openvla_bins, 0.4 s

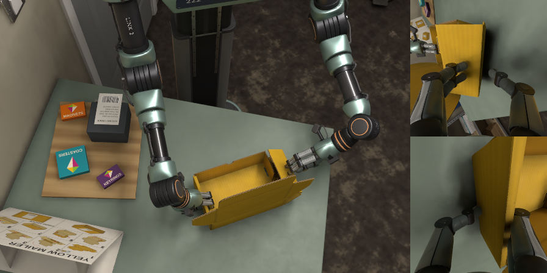R -13 214 1299, 36 31 88, 89 -41 -22, 2, tips 0 -2 139, 12 17 145, -12 18 146. L 272 97 1293, -69 52 50, 64 12 76, 38, tips 0 27 145, 12 -27 146, -12 -30 146. Base. Camera 1278, 1 -44 -90

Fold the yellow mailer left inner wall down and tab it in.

128 128 128 128 128 128 1 128 128 128 128 128 128 128 128 128 91 140 124 135 148 118 117 128 133 128 128 121 128 128 128 128 128 128 128
